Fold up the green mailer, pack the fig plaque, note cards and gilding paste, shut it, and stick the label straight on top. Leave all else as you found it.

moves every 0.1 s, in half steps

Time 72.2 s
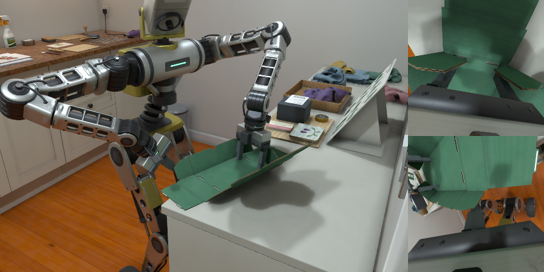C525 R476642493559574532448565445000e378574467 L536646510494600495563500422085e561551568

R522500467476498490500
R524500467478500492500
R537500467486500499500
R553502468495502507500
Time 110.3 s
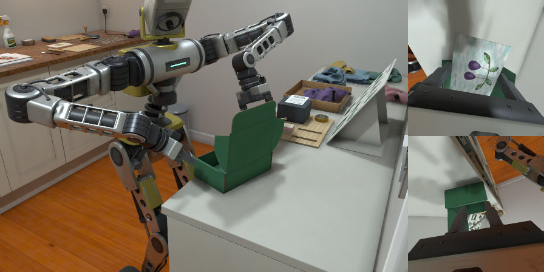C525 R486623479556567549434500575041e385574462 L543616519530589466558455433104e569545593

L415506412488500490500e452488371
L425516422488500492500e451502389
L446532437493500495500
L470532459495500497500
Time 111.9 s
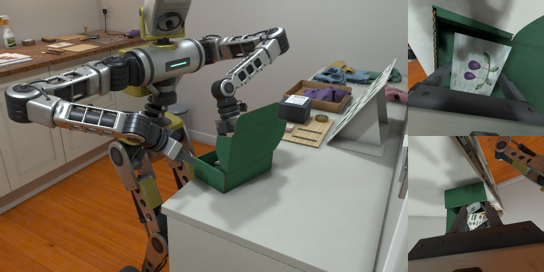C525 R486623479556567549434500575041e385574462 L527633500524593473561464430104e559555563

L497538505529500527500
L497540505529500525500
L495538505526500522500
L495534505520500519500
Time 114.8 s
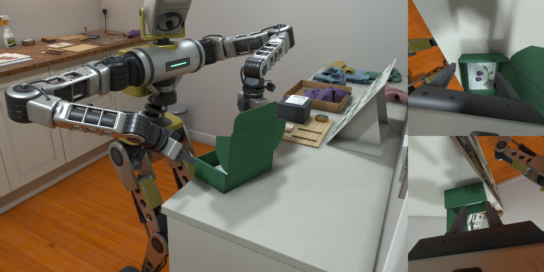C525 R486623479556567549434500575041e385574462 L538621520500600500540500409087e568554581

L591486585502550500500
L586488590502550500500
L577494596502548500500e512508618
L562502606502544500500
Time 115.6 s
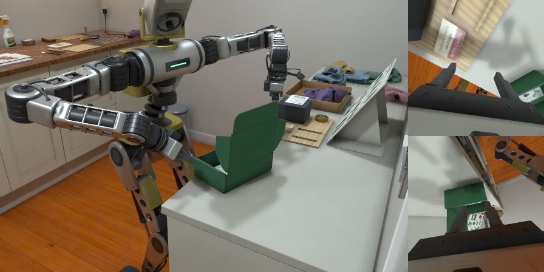C525 R486623478556567549434500575041e385574462 L564621565500600500477500403087e569563634

L535512612502534500500
L530510598502530500500
L525508579502524500500
L515506546502514500500
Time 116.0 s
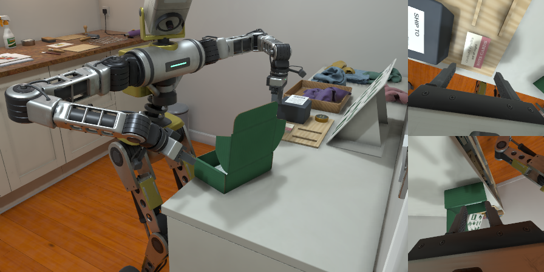C525 R486623479556567549434500575041e385574462 L570622584500600500458500409087e558570654

hold
hold
hold
L519532494500502500500
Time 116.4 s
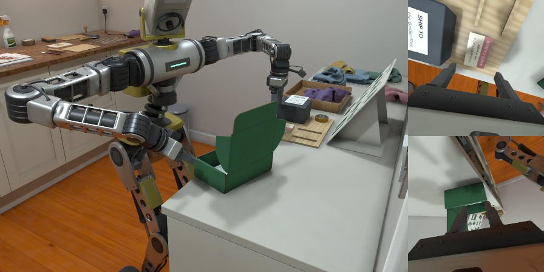C525 R486623478556567549434500575041e385574462 L571623584500600500457500410087e557570655

L534566488500504500500
L530580488500504500500
L517574495500504500500
L508560499
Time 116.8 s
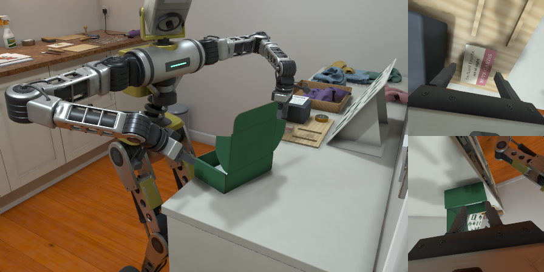C525 R486623478556567549434500575041e385574462 L576639583500600501454500411087e560571652

L502546500498500500476e507500493
L500524498e503498495
L500508500500500498500e502498498
hold
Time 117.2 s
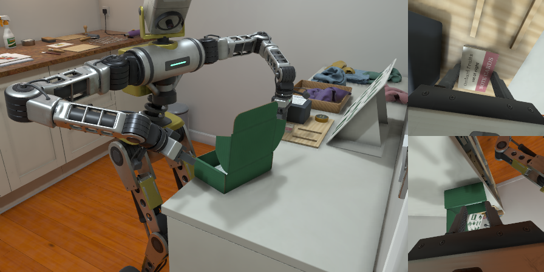C525 R486623479556567549434500575041e385574462 L576643583500600500454500411068e561571651

hold
hold
L500498500
L500462500
L500420500
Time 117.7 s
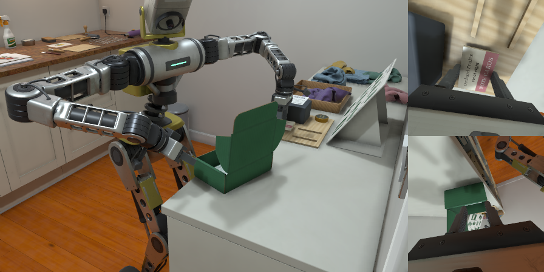C525 R486623478556567549434500575041e385574462 L576638583500600500454500411068e560571651

L500392500
L500392500
L498430500
L500474500
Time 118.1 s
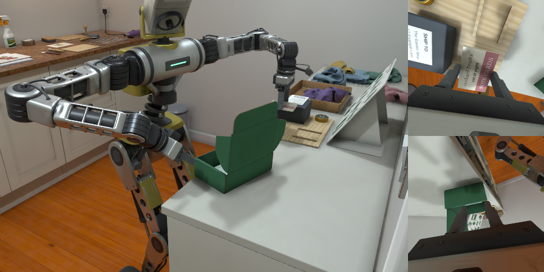C525 R486623478556567549434500575041e385574462 L576620583500600500454500411068e559569653

hold
L500500500
L497500494500498500500
L483498462500486500500
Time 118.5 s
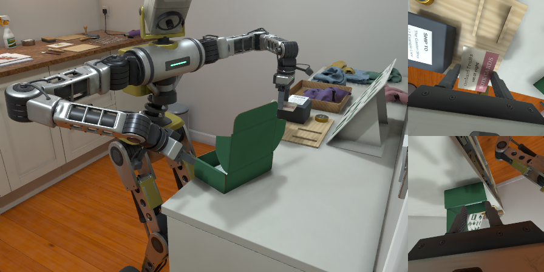C525 R486623479556567549434500575041e385574462 L576620581500600500456500410068e560569652

L468496425500474500500e539472438
L457496400500468500500e549464412
L453494391498464500500e546464396
L451496387498462502500e540466385
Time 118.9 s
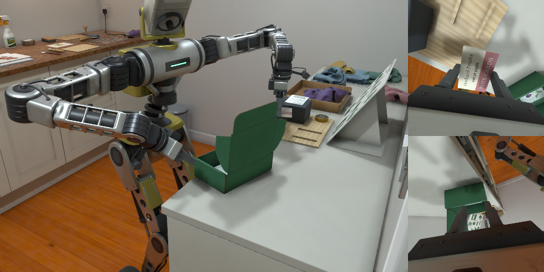C525 R486623478556567549434500575041e385574462 L567619560500600501479501402068e569562635

L450494385498462500500e530470377
L448494383498462500500e520474376
L443496387498460500500e508476377
L434500394498456500500e496480381
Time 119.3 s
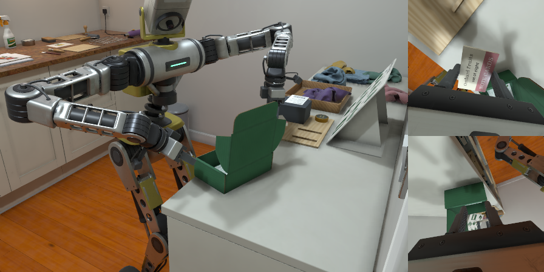C525 R486623478556567549434500575041e385574462 L555618536500600501509501400068e573556608

L421504405498452500500e487486386
L414506410498450500500e477488388
L411506413498448500500e470492390
L411508413498448500500e460494392
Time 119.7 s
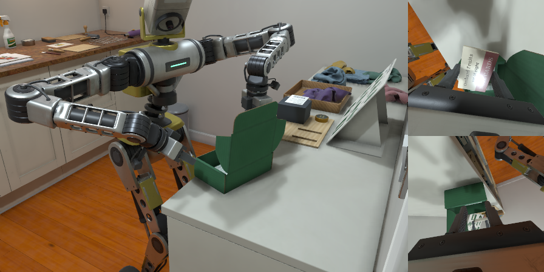C525 R486623478556567549434500575041e385574462 L536620516500600501545501411068e569553583

L415518416498452500500e453500397
L437550432498464500500
L463582452498476500500
L487590472
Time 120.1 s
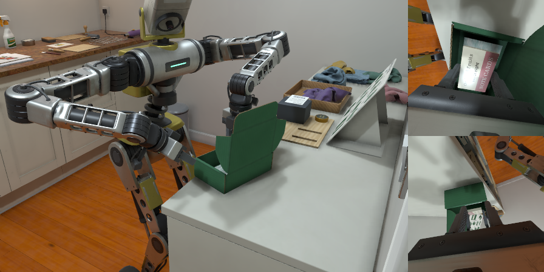C525 R486623478556567549434500575041e385574462 L524632503500600500565500424068e560557564

L499582486
L503560493
L502536498500500500500
L502516500
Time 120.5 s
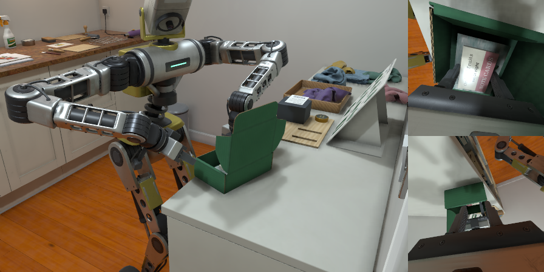C525 R486623478556567549434500575041e385574462 L525643502500600500565500424068e559565561

hold
hold
L500500500
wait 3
L500500500500500500511
hold
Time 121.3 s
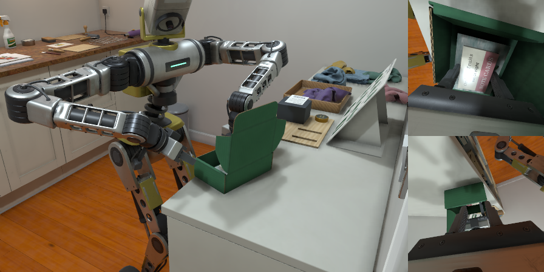C525 R486623478556567549434500575041e385574462 L525643502500600500565500424070e559565561

hold
hold
L500498500
L499468506
L499430514
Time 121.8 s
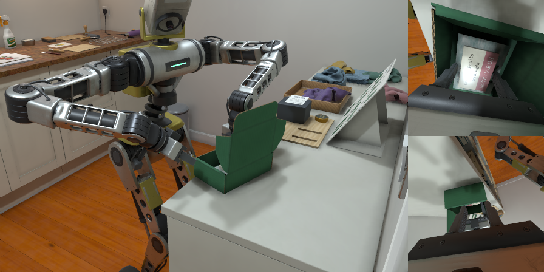C525 R486623478556567549434500575041e385574462 L524640502500600500565500424079e559563561

L511408528500502500500
L528408544500506500500
L556432563500510500500
L579464577500514500500
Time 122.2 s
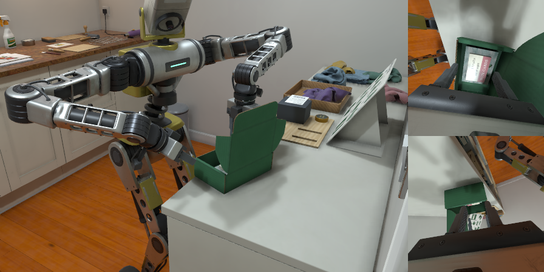C525 R486623478556567549434500575041e385574462 L531622511500600499562499421079e565554574

L591482585502518502500
L593486587502518500500e533500614
L591490587502516500500e523502612
L591492587502516500500e514508611
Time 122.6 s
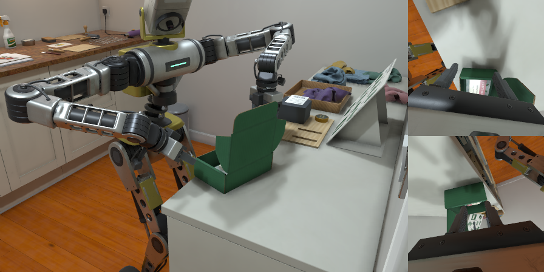C525 R486623478556567549434500575041e385574462 L550619530500600499551500414079e573554598

L590496589502516500500e506514609
L588500592500514500500e497518606
L586504592502512500500
L588504590502512500500
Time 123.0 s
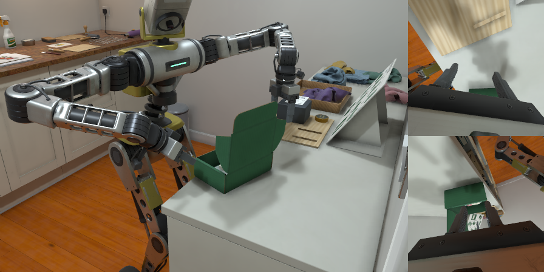C525 R486623479556567549434500575041e385574462 L569619549499600500542500409079e572558621

L588506590502512500500
L588506592500512500500
L588504592500512498500
L586504592502512498500
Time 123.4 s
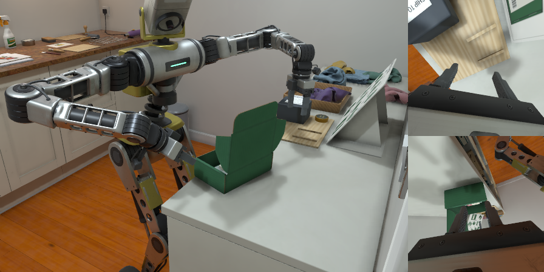C525 R486623479556567549434500575041e385574462 L588620569499600499534499406079e568564638

L586504592502512500500
L588506590502512500500
L586506590502512500500e486504523
L583504588500512498500e491502516
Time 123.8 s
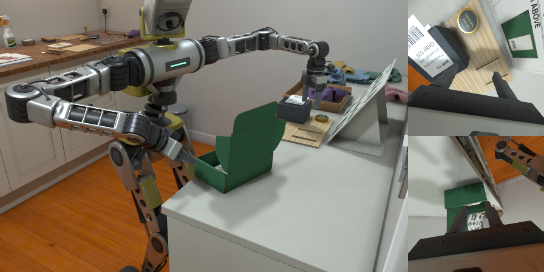C525 R486623478556567549434500575041e385574462 L607621589499600500525500403079e564567646

L575502578500510498500e495500507
L563504564502510498500
L539502537
hold
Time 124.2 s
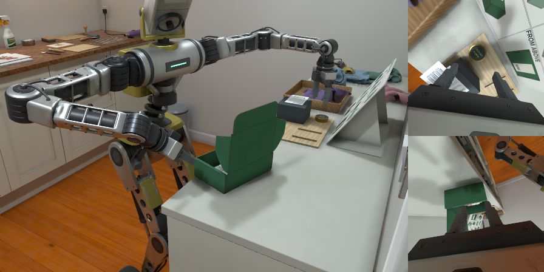C525 R486623479556567549434500575041e385574462 L620622603500600500519500402079e563567647

hold
L500500498500500500500
hold
L502502500
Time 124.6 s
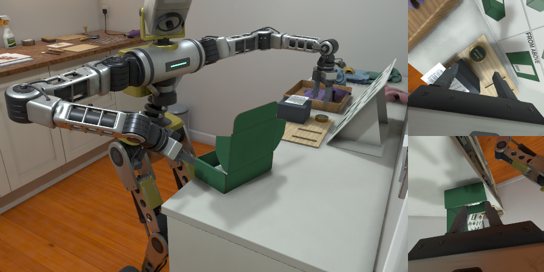C525 R486623478556567549434500575041e385574462 L620622603500600500519500402079e563567647

L512526500
L525558502
L525576502
L514576501
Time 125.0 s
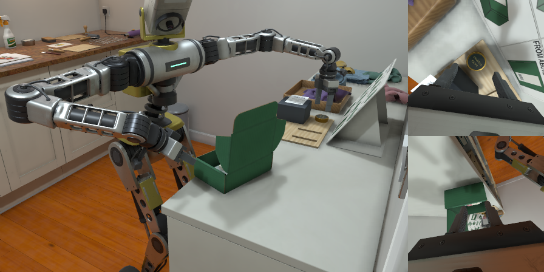C525 R486623478556567549434500575041e385574462 L624632603499600500519500402079e565568643

L506566501
L502556502500500498471
L502534500
L500512498
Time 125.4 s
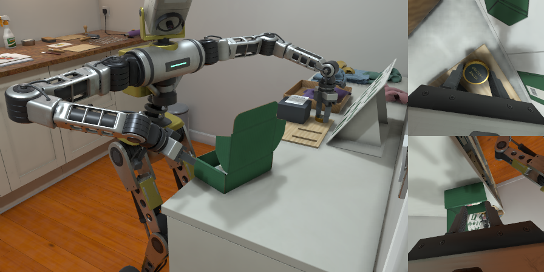C525 R486623478556567549434500575041e385574462 L625643603500600500519500402055e567571641

hold
hold
hold
L500500500
L500468500
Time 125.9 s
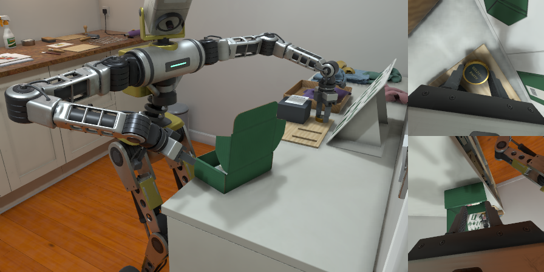C525 R486623478556567549434500575041e385574462 L625643603500600500519500402054e567571641

L500424500
L500388500
L500382500
L500418500
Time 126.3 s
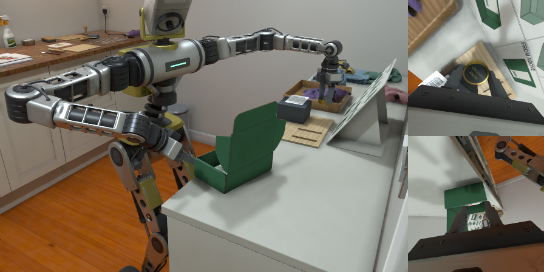C525 R486623478556567549434500575041e385574462 L625621603501600499519499402054e565567644

L500468500
L500496500
hold
L498500498
